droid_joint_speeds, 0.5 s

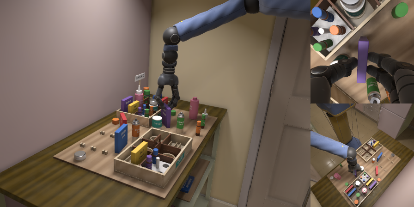R joints 102 50 -126 93 -64 6 -93, 784 -455 123, 0 0 -100, -71 -70 0, 17, tips 0 -20 177, 15 19 179, -15 19 179. Torso joints 855. Base. Camera 330 689 568, 39 -86 -34, -90 -43 5

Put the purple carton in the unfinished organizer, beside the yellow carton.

[0.12, 0.01, -0.01, 0.06, -0.08, 0.05, 0.05, 0.99, 0.000, 0.004, 0.000, 0.000, -0.005, 0.000, 0.000, -0.003, 0.000, -0.001, 0.000, 0.000, 0.000]
